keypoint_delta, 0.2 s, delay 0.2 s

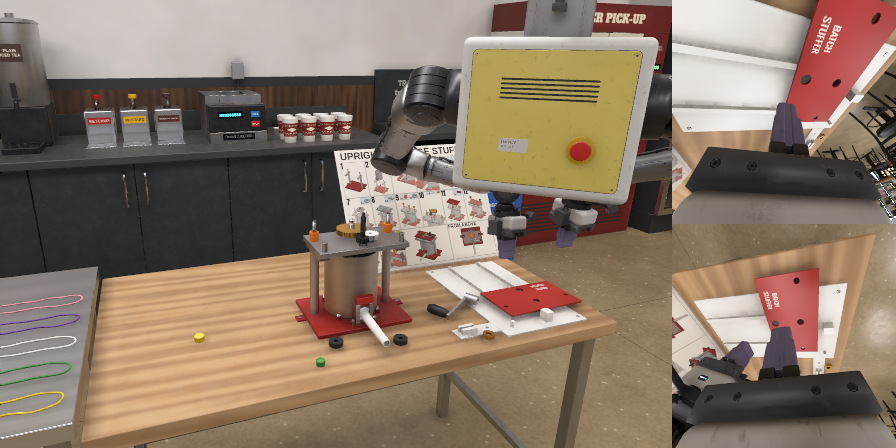R 581 459 1210, -5 99 15, 36 16 -92, 0. L 466 525 1287, 3 97 -23, 39 -22 -89, 0. Base. Camera 631, 0 33 95, 100 -1 0

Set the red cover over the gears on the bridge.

R478574421494496515493499515 L500534493512498500514499500 B500500500
